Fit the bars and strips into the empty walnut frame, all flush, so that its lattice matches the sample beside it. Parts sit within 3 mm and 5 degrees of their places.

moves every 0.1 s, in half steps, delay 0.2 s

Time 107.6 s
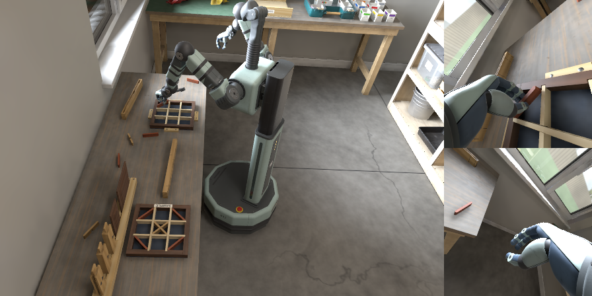C544 R515765763500600500412500548016t513525604i520553605m505554605r492534555e538680701 L432807659496600505570506429004t512469604i520453605m505453605r492464546e469697615

L501504497
L502508499
L502510499
L501508497
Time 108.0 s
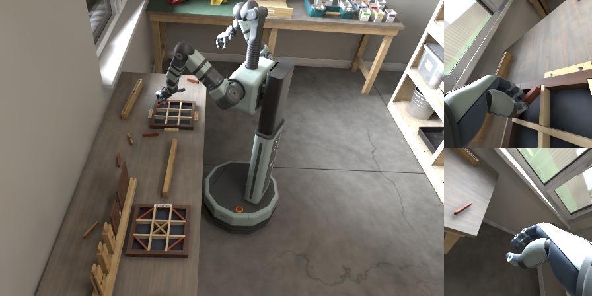C544 R515765763500600500412500548016t513525604i520553605m505554605r492534555e538680701 L432808659496600505570507429004t512469604i520453605m505453605r492464546e469697615

L501508497
L501508497
L501510497
L501510497
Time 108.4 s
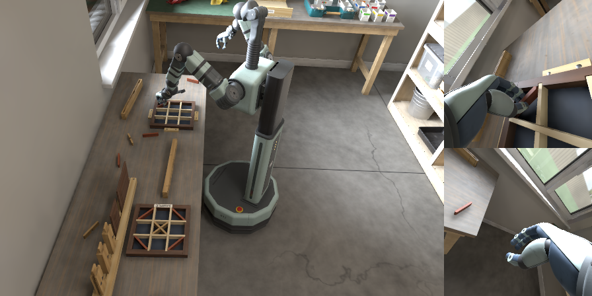C544 R515765763500600500412500548016t513525604i520553605m505554605r492534555e538680701 L432810659496600505570507429004t512469604i520453605m505453605r492464546e468699616

hold
hold
hold
Lt500494498i500503499m500503499
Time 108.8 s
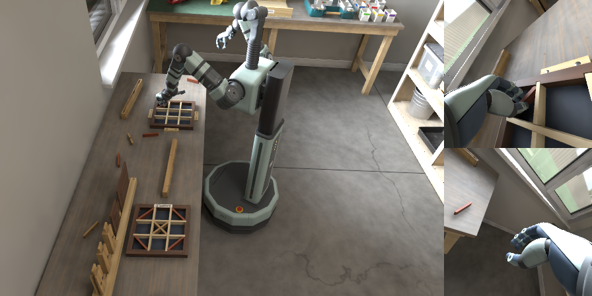C544 R515765763500600500412500548016t513525604i520553605m505554605r492534555e538680701 L432812659496600505570507429004t512468604i520453605m505453605r492464546e467700616

Lt500501500i500501500m500501500
Li500499500m500499500
Lt500501500
Li500499500m500499500
Lt500501500i500499500m500499500
Lt500504500i500496500m500496500
hold
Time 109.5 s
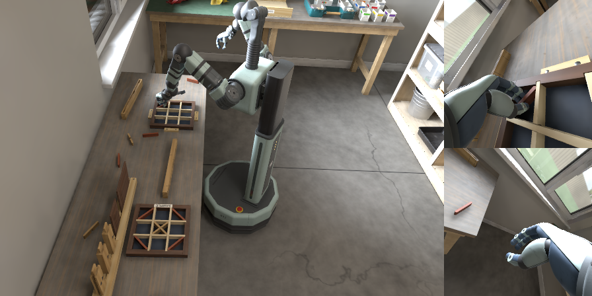C544 R515765763500600500412500548016t513525604i520553605m505554605r492534555e538680701 L432812659496600505570506429007t512470604i520451605m505451606r492464546e467700616

Lr500501502
Lr500502505
L502488499r500502505
L502470499500498500500t500501500r500501505
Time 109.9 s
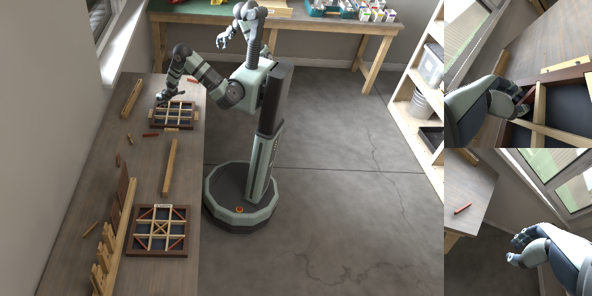C544 R515765763500600500412500548016t513525604i520553605m505554605r492534555e538680701 L432812659496600505570506429014t512474604i520447605m505447606r492464547e467700616

L499450490500494500500r500500504
L493434473499486498500r500500503
L485440446499480498500r500500502
L475466416499476498500
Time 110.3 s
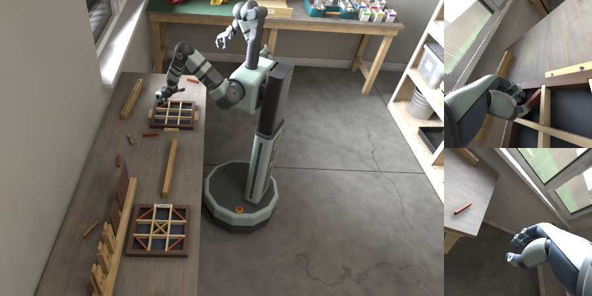C544 R515765763500600500412500548016t513525604i520553605m505554605r492534555e538680701 L432806659496600505571506430015t512475604i520447605m505447606r492466553e470696614

L469490396499474498500
L465500389499474498500
L465502391500476500500
L468502393498476501500
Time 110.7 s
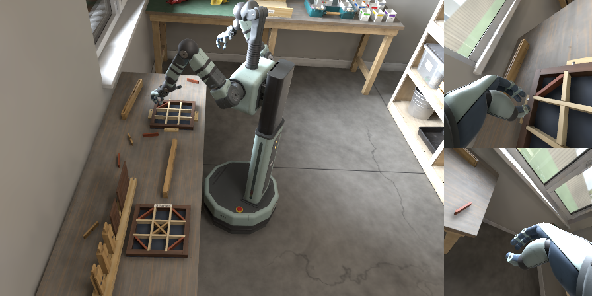C544 R515765763500600500412500548016t513525604i520553605m505554605r492534555e538681701 L427798642496600504582505444016t512475604i520447605m505447606r492466555e474689604

L469502395497476499500
L466502393499476498500
L466500393499474498500
L468502393499474498500
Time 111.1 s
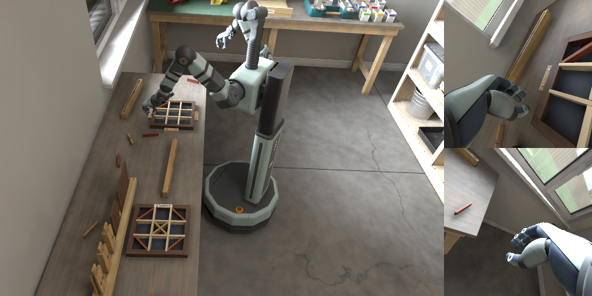C544 R515765763500600500412500548016t513525604i520553605m505554605r492534555e538681701 L419798619497600502591504460016t512475604i520447605m505447606r492466555e473689590

L468502393500476500500
L468500393498476501500
L469500395497474499500
L469500395499474498500
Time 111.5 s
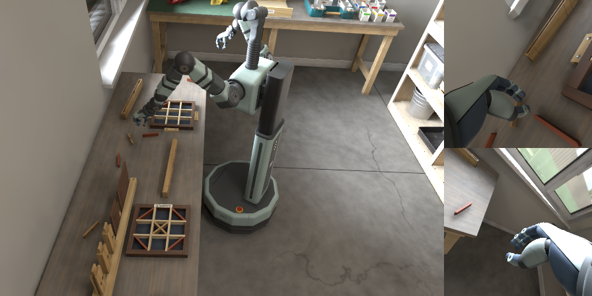C544 R515765763500600500412500548016t513525604i520553605m505554605r492534555e538681701 L412799595498600502597503478016t512475604i520447605m505447606r492466555e472691579

L468502393499476498500
L466502393498476501500
L469500395498474501500
L470500400499476498500
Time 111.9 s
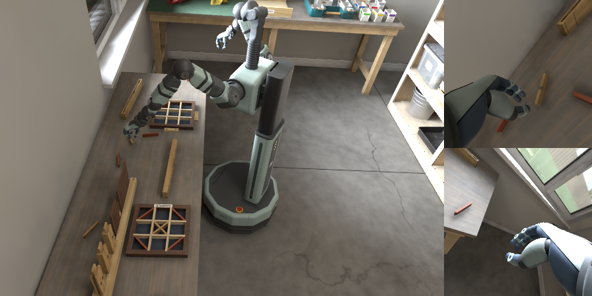C544 R515765763500600500412500548016t513525604i520553605m505554605r492534555e538681701 L404800572499600501600501496016t512475604i520447605m505447606r492466555e472695571

L473500408499478498500
L476500419498482501500
L482498438498486501500
L488498456500488500500
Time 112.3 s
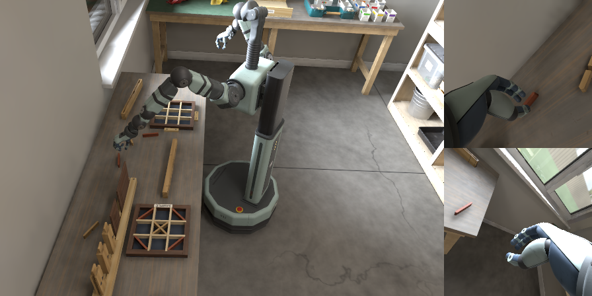C544 R515765762500600500412500548016t513525604i520553605m505554605r492534555e538681701 L397800550500600500599500514016t512475604i520447605m505447606r492466555e470701564

L493498473500492500500
hold
hold
hold
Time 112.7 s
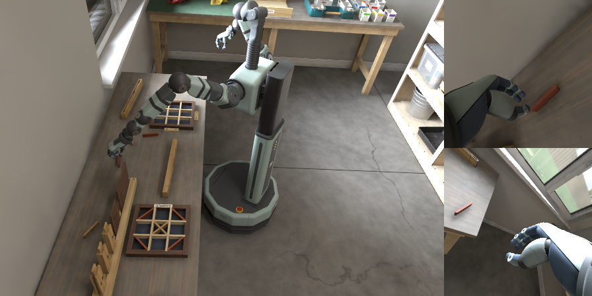C544 R515765762500600500412500548016t513525604i520553605m505554605r492534555e538681701 L394801539500600500597500523016t512475604i520447605m505447606r492466555e468705561

hold
hold
L503496503
L504496505
hold
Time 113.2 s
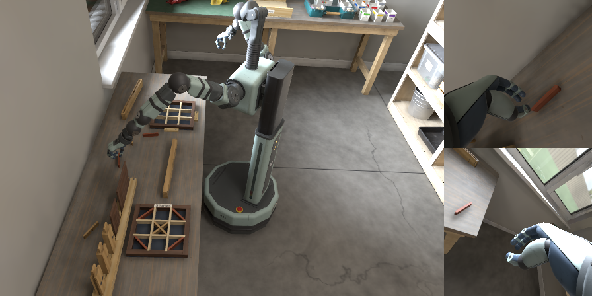C544 R515765762500600500412500548016t513525604i520553605m505554605r492534555e538681701 L394801539500600500597500523016t512475604i520447605m505447606r492466555e468705561

hold
hold
L500514515
L496530528500502500500
L495542531
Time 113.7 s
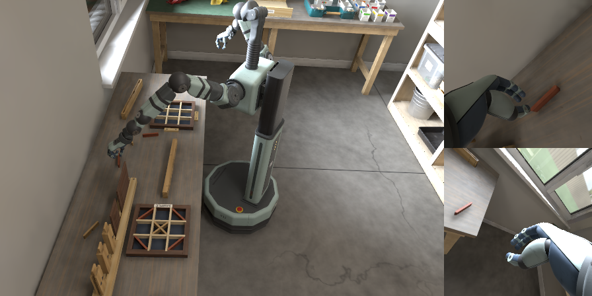C544 R515765762500600500412500548016t513525604i520553605m505554605r492534555e538681701 L394800540500600500597500523016t512475604i520447605m505447606r492466555e468705562

L497544524500502500500
L500536513
L501524504e493522492
L502510499e499512490
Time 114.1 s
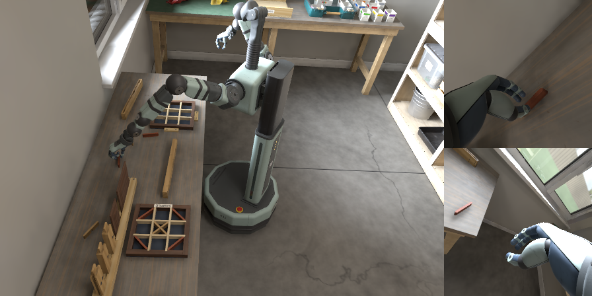C544 R514765763500600500412500548016t513525604i520553605m505554605r492534555e538681701 L392809545501600500598500522016t512475604i520447605m505447606r492466555e464710563

Le499506496
hold
Lt501498500i500502500m501502500
Lt501495500i500505500m500506500
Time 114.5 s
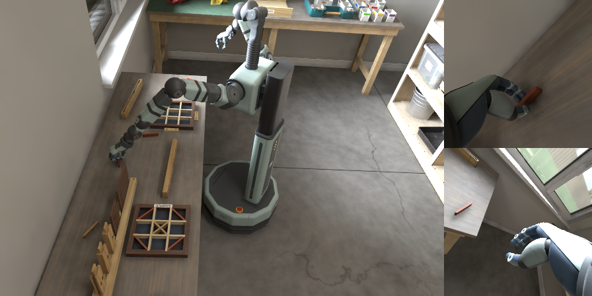C544 R515765762500600500412500548016t513525604i520553605m505554605r492534555e538680701 L392813546500600500598500522016t512475604i520447605m505447606r492466555e464712562

Li500505500
Lt500495500i500506500m500506499
Lt500496500i500506500m500506499
Lt500499500i500504500m500501500
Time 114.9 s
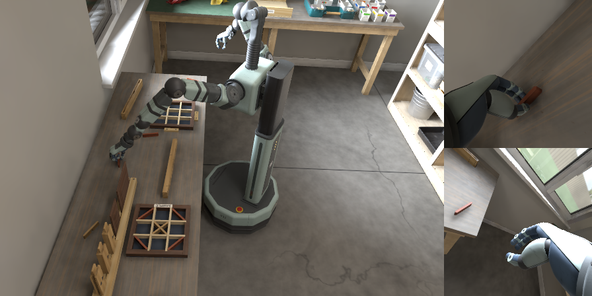C544 R515765763500600500412500548016t513525604i520553605m505554605r492534555e538681701 L392813546500600500598500522008t513471604i520450606m505451606r492466555e464712562

Lt500494498i499502499m500502499
Lt501489496i499503498m500504498r500500498
Lt501486495i498505497m500506497
Lt501488496r500500497
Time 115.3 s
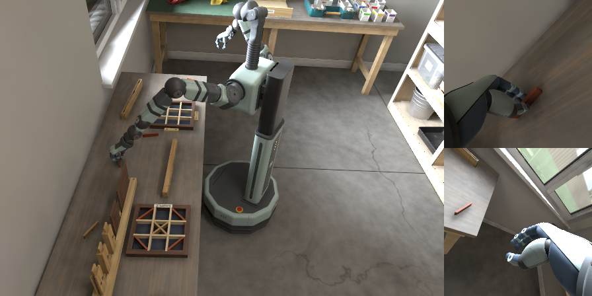C544 R515765763500600500412500548016t513525604i520553605m505554605r492534555e538681701 L392813546500600500598500522005t513471605i520453606m505453606r492466555e464712562

Lt501488496i499507498m499507497
Li499507498r500500498
Lr500500498
L503494501
